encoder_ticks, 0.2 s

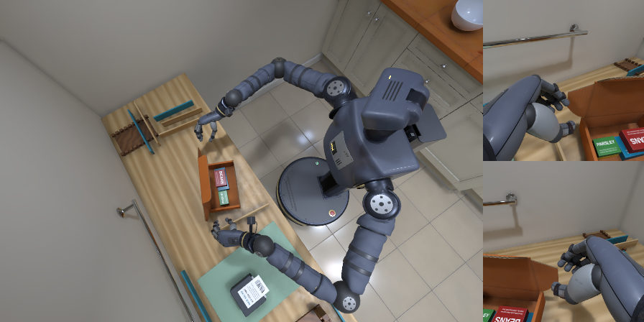R joints 54 54 -47 104 53 -48 67, 644 -208 1038, 29 58 -76, 96 -22 19, 27, tips 15 26 124, 21 68 125, 4 68 126, -12 68 121, -27 70 109. L joints 64 56 -65 105 54 -40 75, 629 170 1016, 22 -62 -75, -98 -15 -16, 27, tips 15 -26 125, 21 -68 126, 4 -68 126, -13 -68 122, -28 -70 109. Torso joints 689. Base. Camera 512 248 1995, -1 -31 -95, -98 18 -5
2657,2664,1514,3226,2649,1501,2812,27,15,26,124,21,68,125,4,68,126,-12,68,121,-27,70,109,2775,2690,1304,3241,2662,1595,2896,27,15,-26,125,21,-68,126,4,-68,126,-13,-68,122,-28,-70,109,689,0,0,2048

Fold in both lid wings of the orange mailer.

2694,2624,1493,3100,2804,1525,2711,26,15,26,124,21,68,126,4,68,126,-12,68,122,-27,70,109,2826,2615,1292,3074,2859,1610,2738,27,15,-26,125,21,-68,125,4,-68,125,-13,-68,122,-28,-71,109,690,0,0,2048
